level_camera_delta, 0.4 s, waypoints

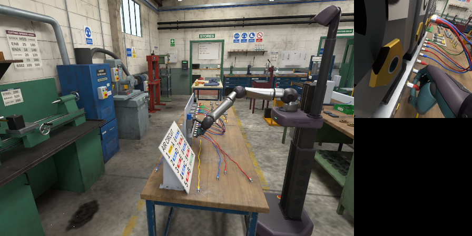R 147 651 1491, -41 91 8, 17 0 99, 0, tips 17 36 105, 18 58 108, 7 45 63, -11 43 56, -22 42 51. Base. Camera 709, -1 31 95, 100 2 0

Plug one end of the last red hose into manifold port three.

R501499499500499501500t505523485i506477482m500500500r500500500l500500500 B500500500
